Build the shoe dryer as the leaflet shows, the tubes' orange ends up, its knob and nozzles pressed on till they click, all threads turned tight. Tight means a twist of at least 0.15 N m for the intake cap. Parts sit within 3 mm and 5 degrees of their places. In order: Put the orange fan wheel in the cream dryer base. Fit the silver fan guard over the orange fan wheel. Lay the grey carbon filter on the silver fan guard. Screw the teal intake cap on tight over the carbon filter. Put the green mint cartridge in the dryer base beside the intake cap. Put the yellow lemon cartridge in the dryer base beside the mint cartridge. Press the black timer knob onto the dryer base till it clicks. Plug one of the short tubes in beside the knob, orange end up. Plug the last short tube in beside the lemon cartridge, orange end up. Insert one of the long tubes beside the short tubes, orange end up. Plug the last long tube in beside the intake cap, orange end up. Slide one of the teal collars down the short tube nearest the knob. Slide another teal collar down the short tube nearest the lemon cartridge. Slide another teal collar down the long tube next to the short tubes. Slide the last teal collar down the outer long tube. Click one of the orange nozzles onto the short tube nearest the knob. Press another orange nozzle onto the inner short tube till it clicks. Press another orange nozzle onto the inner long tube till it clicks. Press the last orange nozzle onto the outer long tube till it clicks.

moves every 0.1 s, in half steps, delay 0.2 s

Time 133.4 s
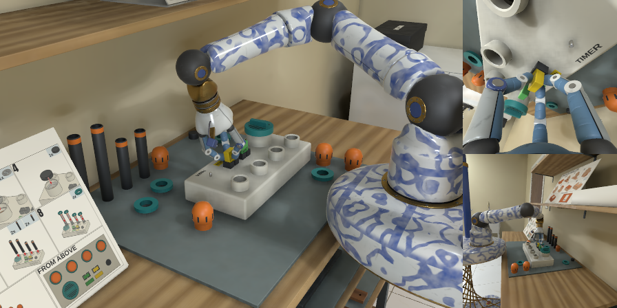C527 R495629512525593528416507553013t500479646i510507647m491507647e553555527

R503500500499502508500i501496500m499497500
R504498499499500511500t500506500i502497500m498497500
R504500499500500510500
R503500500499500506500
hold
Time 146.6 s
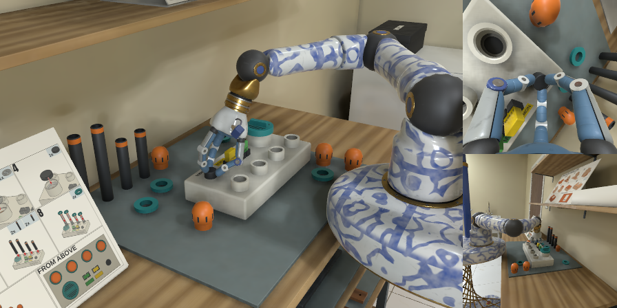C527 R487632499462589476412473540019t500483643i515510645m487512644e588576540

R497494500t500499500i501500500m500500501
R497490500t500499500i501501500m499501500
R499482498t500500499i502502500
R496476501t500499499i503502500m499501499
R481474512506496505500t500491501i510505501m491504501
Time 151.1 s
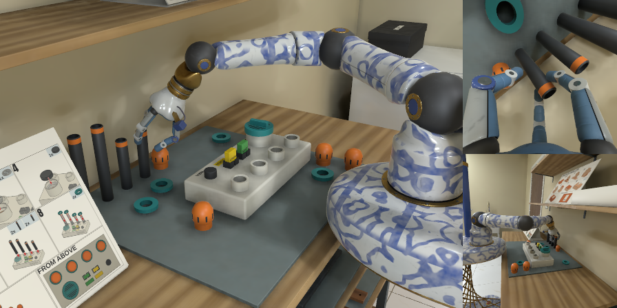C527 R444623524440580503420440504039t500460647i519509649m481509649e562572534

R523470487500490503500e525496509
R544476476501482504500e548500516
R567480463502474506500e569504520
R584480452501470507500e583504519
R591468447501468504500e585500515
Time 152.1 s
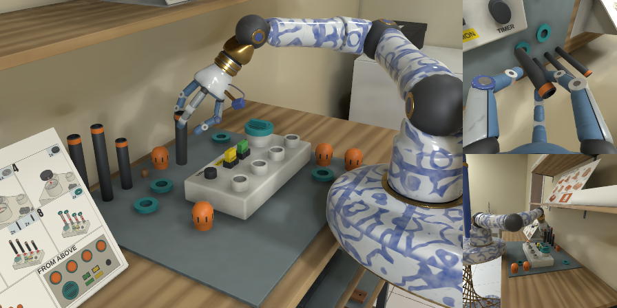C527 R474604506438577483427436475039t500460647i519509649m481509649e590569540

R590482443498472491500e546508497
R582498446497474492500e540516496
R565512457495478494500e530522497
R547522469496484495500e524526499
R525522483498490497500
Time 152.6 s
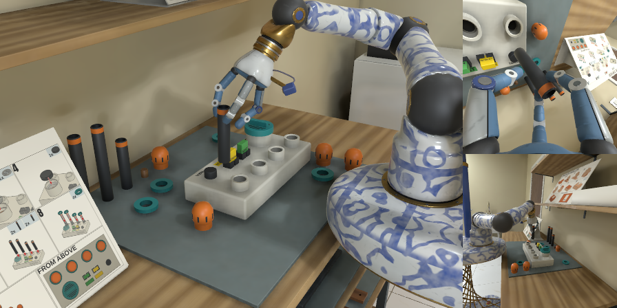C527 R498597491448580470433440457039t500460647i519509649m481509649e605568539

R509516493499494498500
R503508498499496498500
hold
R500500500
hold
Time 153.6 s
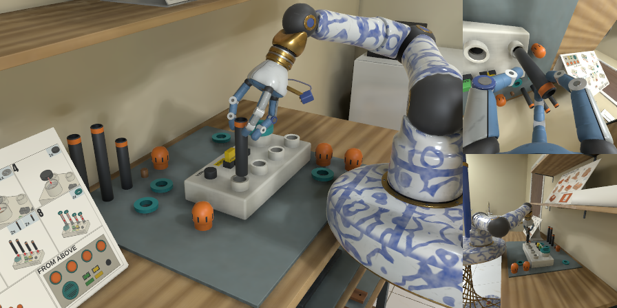C527 R505602486453580464436440452039t500460647i519509649m481509649e608573538

R499510498
R500510500
R501510502
R500510500
R500508500
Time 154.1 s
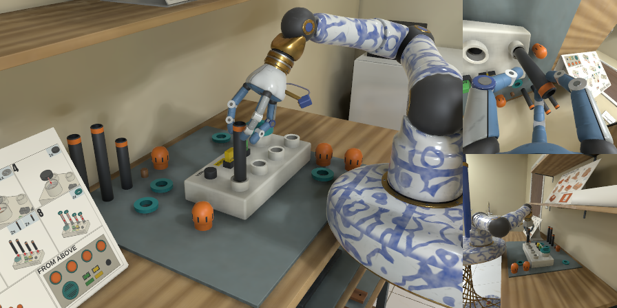C527 R504604486452581465436441451039t500460647i519509649m481509649e608573539

R500508500
R500510500
R500510500
R500508500
R500508500
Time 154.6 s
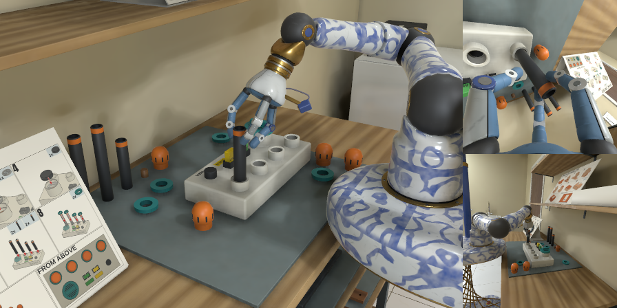C527 R505607486452581465436441451039t500460647i519509649m481509649e608574539

R500510500
R500508500
R500508500
hold
hold
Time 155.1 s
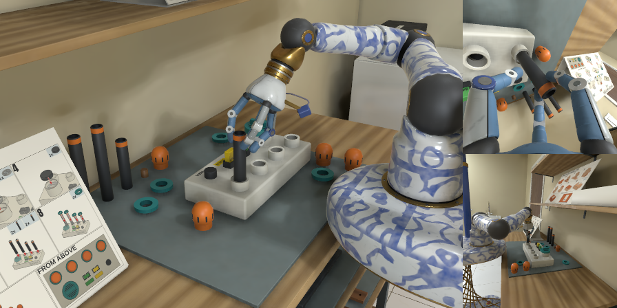C527 R504609486452581465436441451039t500460647i519509649m481509649e609576539

hold
R500496500i497500499m504500499
R500494500i499500500m501500500
R500490500t500499500i501501500m499501500
R500482500t500498500i501501500m498501500e496500501
R500468500t500497500i502501500
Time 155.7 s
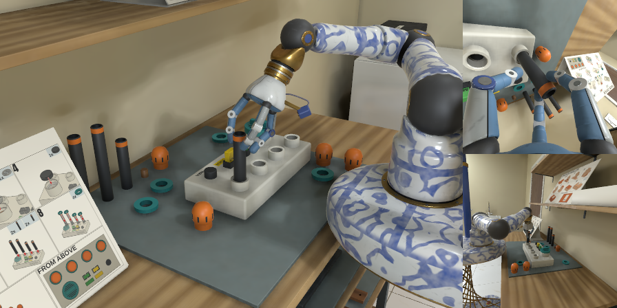C527 R504609486452581465436441451039t500460647i520509649m480509649e609575539

R496458501500504500500t500496500i502502500m498502500
R485464507502510499500t500492500i509506499m491506499
R468480517502516496500i513509498m487509498
R439500532505522494500t500497500m489508498e451462502
R416518542506528495500t500501500e430470501
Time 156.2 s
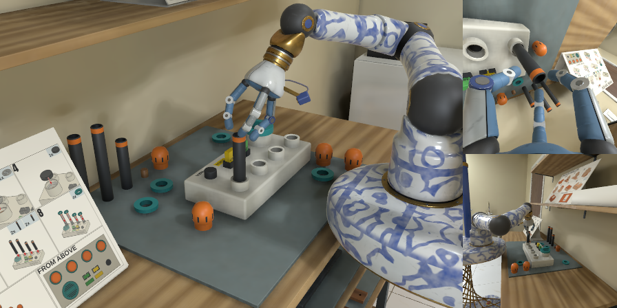C527 R503601487452581467434442453048t500455647i523512649m477512649e607570539

R402530543505532496500t500503499i502502499e424476501
R398536539503536500500t500504500e422484497
R397538534500538503500t500505500e422494495
R393538532496536505500t500505500e420504491
R389534530498532507500t500505500e413508486
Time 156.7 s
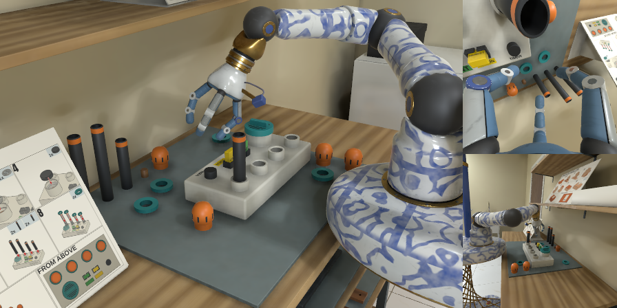C527 R480606498449584483421446471066t500454647i534519647m466519647e588563539

R389528530501528507500e411510480
R392524531501526507500e413514476
R400522527499522506500e421514473
R420522521499516506500e439516477
R441524515501512504500e455520482
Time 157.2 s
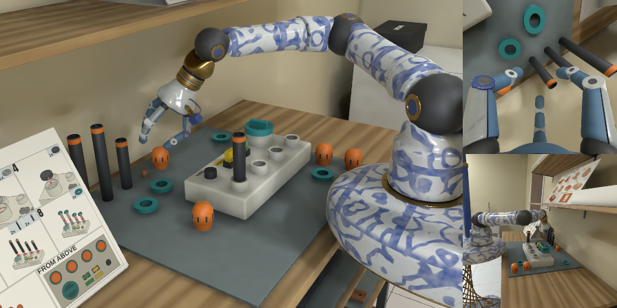C527 R450615506443582497418443496062t500461647i534519646m466519647e564565534

R463522508502508503500
R482518504502504503500
R496510501
hold
hold
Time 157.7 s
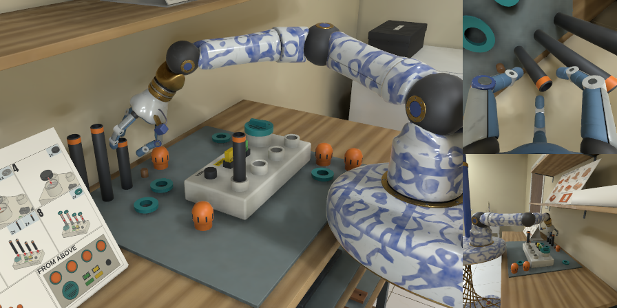C527 R435620510441580503420441504062t500461647i534519646m466519647e552569529

hold
R500500500
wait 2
R500510497500502500500
R500518497
R499514498
R500508500
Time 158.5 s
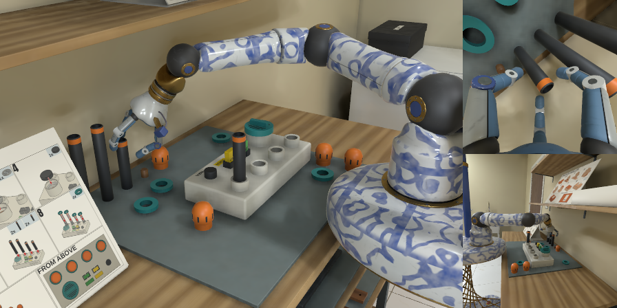C527 R435622510440580503420440504062t500461647i534519646m466519647e552569529

hold
hold
hold
Ri496498502m504498502
hold
hold
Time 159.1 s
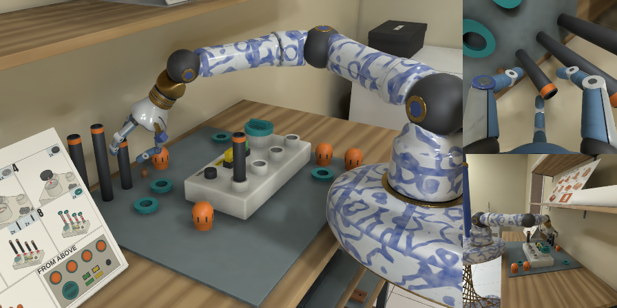C527 R435624510440580503420440504062t500461647i534519646m466519647e552570529

Ri496498501m505497501
Ri495497501m506497500
Ri495497500m506497500
Ri494496500m507496500
Ri493496499m507496499
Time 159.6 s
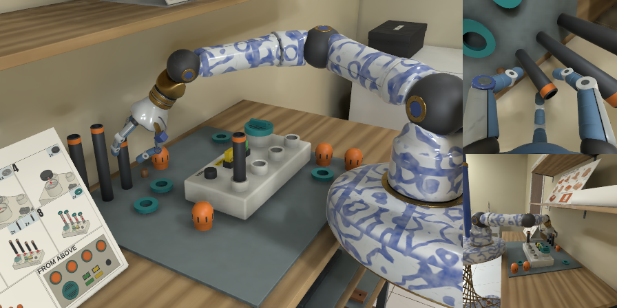C527 R435624510440580503420440504052t500461647i527516649m473516649e552570529

Ri493496499m507496499
Ri493496499m507496498
Ri493496499m507496499
Ri493496498m508496498
R500498500i493497498
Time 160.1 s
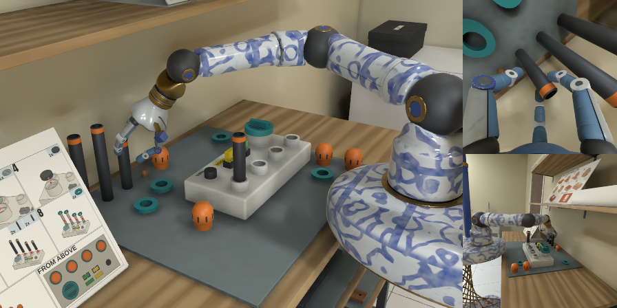C527 R435624510440580503420440504040t500461647i520511648m481511648e552570529

R500484500i493498498
R500470500m506499498
R503460500e506488501
R508458501498496501500m507500498e511488504
R527464502500492503500e531486514
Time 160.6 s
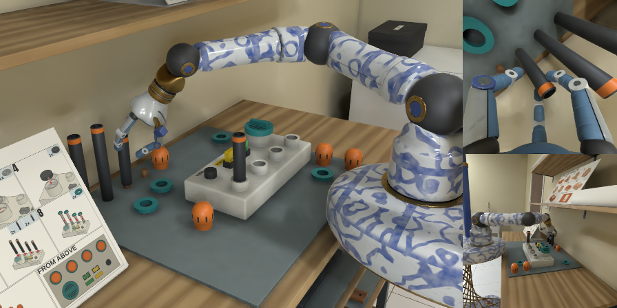C527 R435620510440580503420440504038t500461647i520509649m481508648e552568529

R550470499502490503500e550488522
R577478498505486506500
R597482498505482509500
R607478498503480508500e612496530
R610470498502480503500e613500521
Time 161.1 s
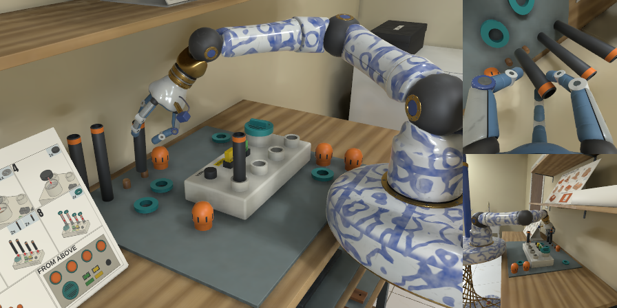C527 R449611510437577499423437495038t500461647i520509649m481509648e564565534

R609460496501482502500e611498512
R607450498498484501500e609496504
R607448498496484498500e603496496
R604450497498482497500e597504491
R609460494498480494500e591516487
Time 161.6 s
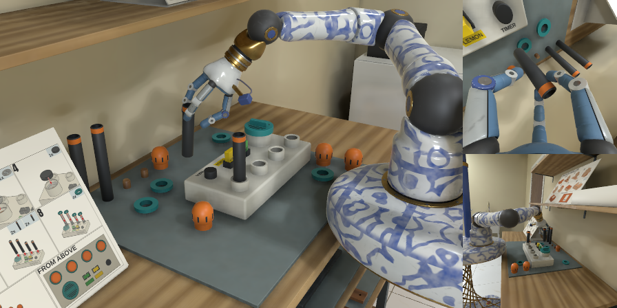C527 R479601509434575490427434482038t500461647i520509649m481509648e595563539

R612476491498478491500e586522484
R604496487498478491500e579528481
R595514485497478490500e565536482
R569528487498482491500
R545536493498486494500
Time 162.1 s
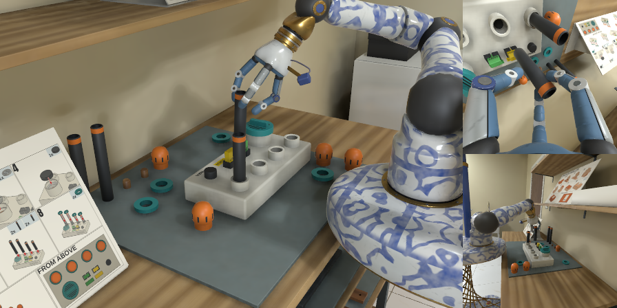C527 R508594506442578478428438469038t500461647i520509649m481509648e620568535

R523530497
R509520498
R502510499500498497500
hold
hold
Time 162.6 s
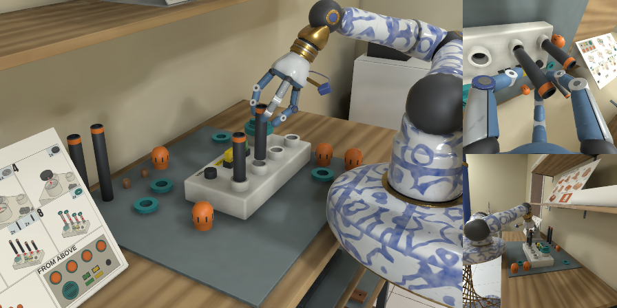C527 R517602505446580472429440464038t500461647i520509649m481509648e629575532

hold
hold
R497502500
R496504498499500498500
R495506496
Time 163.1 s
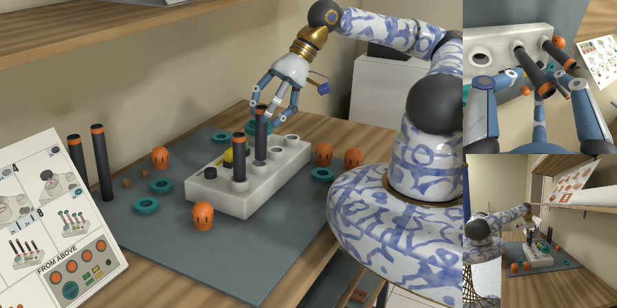C527 R517602505447580472429440463038t500461647i520509649m481509648e628575532

R496510498
R499510498
R500510500
R500512500
R500510500
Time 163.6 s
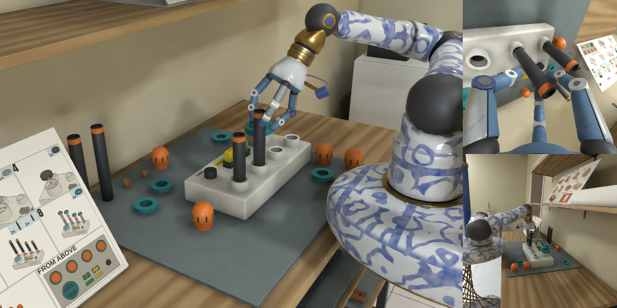C527 R516604504448580472428441464038t500461647i520509649m481509648e627575533

R500510500
R500510500e500508500
R500510500e500508500
R502510499e500512500
R502510499
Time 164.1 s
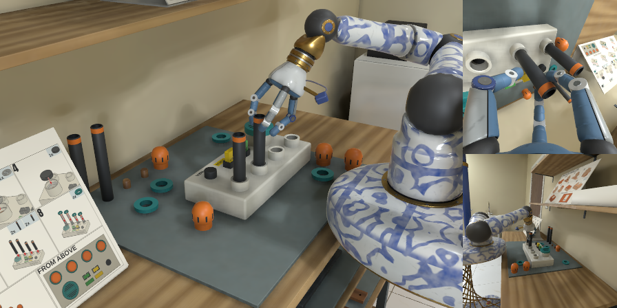C527 R516607504448580472428441464038t500461647i520509649m481509648e627577533

R500510500
R500508500
hold
hold
hold
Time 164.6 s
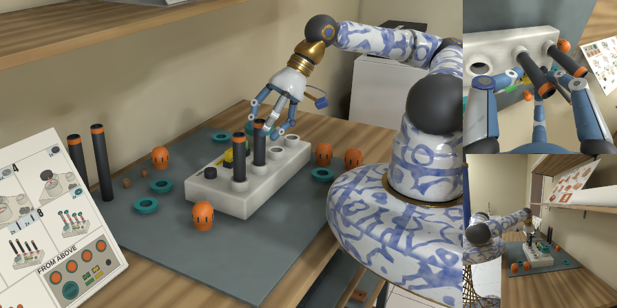C527 R516610504448580472428441464038t500461647i520509649m481509648e628579532

R498496501i496499499m504500499
R498494501i499500500m501500500
R500490500t500499500i501501500m499501500
R500480500t500498500i501501500m498501500
R500454500t500497500i502502499
R497430500t500496500i502502499m498502499
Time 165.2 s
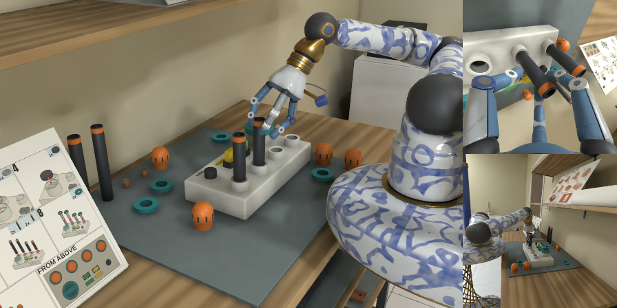C527 R516608504448580472428441464040t500460647i521509649m480509649e628578533

R487420503498502501500t500492500i509506499m491506499e476456506
R474422505i513509499m486509499e465462510
R459444506498502504500t500496500i511508499m488508499e459472512
R445472507496504505500t500501500i506505499e454482513
R423500509495506506500t500503500e442494517
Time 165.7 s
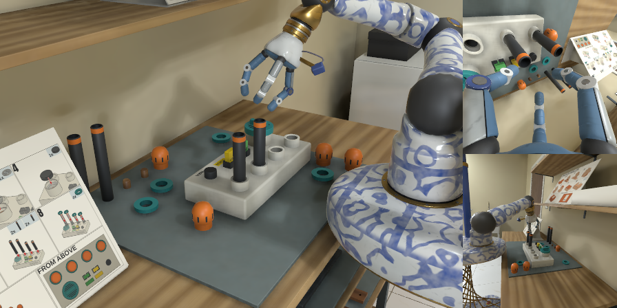C527 R512589505447580472428440465061t500452647i530516648m470516648e623568534

R407524507495506509500t500504500e434510519
R399542500493506511500t500504500m500501500e428524518
R396552490494506512500t500505500e425528515
R395556483494508512500t500505500e425528511
R396552480496508511500e421526506
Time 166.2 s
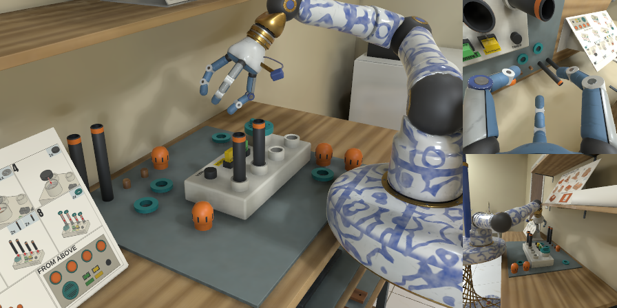C527 R488594506440575470431434472065t500456647i534519647m466520647e605568538

R391544481496506508500
R388536483499506506500
R385530486502506503500e397502484
R386522487504508502500e392500475
R389518490506508501500e397498469
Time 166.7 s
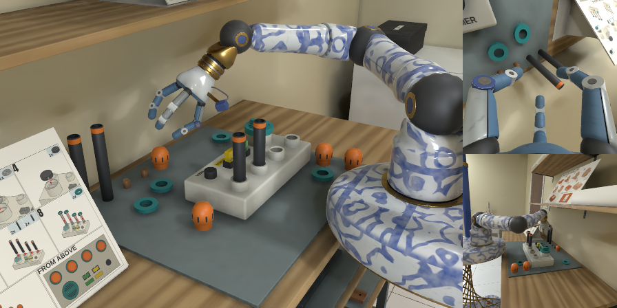C527 R457606501434570471434428477063t500460647i534519647m466520647e580572539

R398516493506508501500e410500466
R415514492504506502500
R435514495504506502500
R459510496
R478504497502504503500
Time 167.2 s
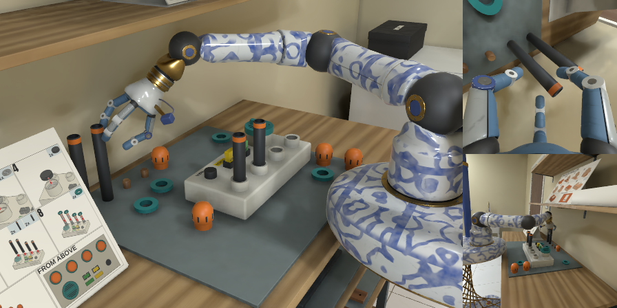C527 R430610498433571477433429479063t500460647i534519647m466520647e554573531

R490502500
hold
hold
hold
hold
R503508498498500501500
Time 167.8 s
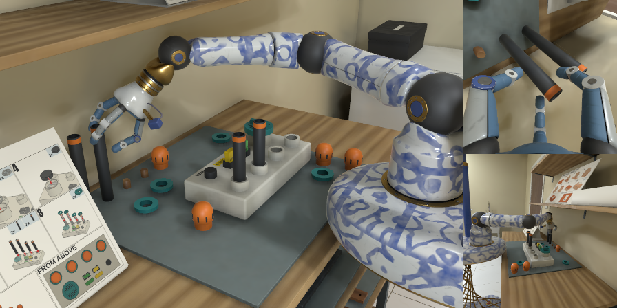C527 R426611498432570479433429479063t500460647i534519647m466520647e548573528

R505516494
R504514495
R502508499
hold
hold
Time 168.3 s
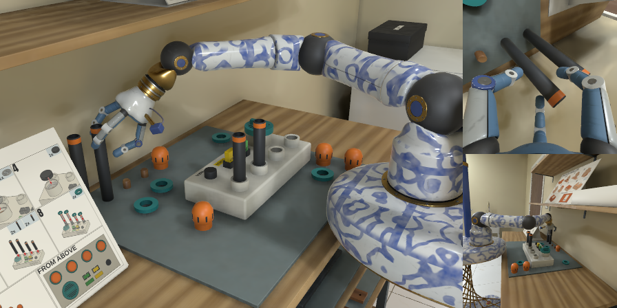C527 R426614497431570479433428480063t500460647i534519647m466520647e549574528

hold
Ri496498502m504497502
Rm504498502
Rm504498502
Ri495497501m506497501
Ri494497500m506496500
Ri494496500m507496499
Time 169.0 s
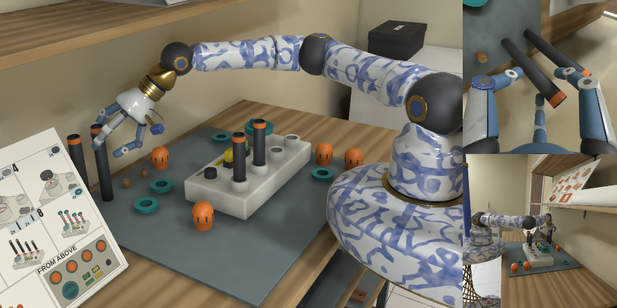C527 R426614497431570479433428480057t500460647i531518649m469518649e549574528

Ri493496499m507496499
Ri493496499m507496499
Ri493496499m507496499
Ri493496499m507496499
Ri493496498m508496498
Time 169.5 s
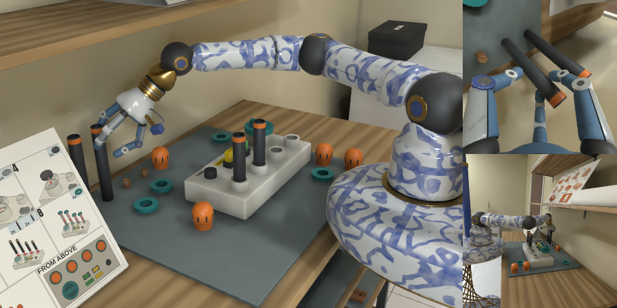C527 R426614497431570479433428480042t500460647i521512648m479512648e549574528

Ri493497498
R500498500
R500484500
R500470500e499492498
R502464499500498500500i493499498m507499498
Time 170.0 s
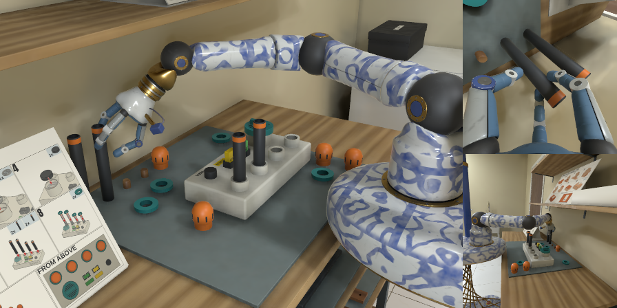C527 R426613497431570479433428480039t500461647i520510649m481509649e549574528

R507466499
R526474505502496503500
R550482509504494505500
R576490517505492506500e577506537
R596496519508492507500e594510539
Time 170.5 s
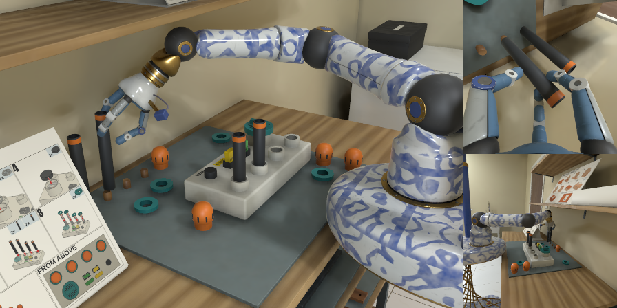C527 R430605498431569478435427478039t500461647i520509649m481509649e552571529

R608494522508490507500
R611490525505490506500
R610480531504490505500e613508518
R607470536504490502500e607514510
R602458540503492500500e598510502
